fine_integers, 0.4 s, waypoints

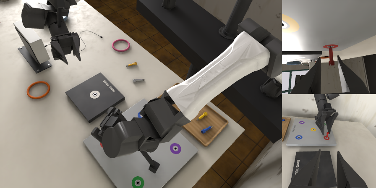R 613 -62 967, 8 93 -36, 99 -5 9, 36. L 620 169 848, 38 -70 -60, 87 49 -2, 36. Camera 687 411 1406, -34 -48 -81, -85 53 4
61285,-6151,96691,-14902,-15187,-11190,3568,62015,16929,84820,11370,19773,-5943,3571

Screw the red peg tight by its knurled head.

61284,-6151,96691,-14899,-15202,-11204,3568,62780,17283,85397,6284,21309,-3387,3529
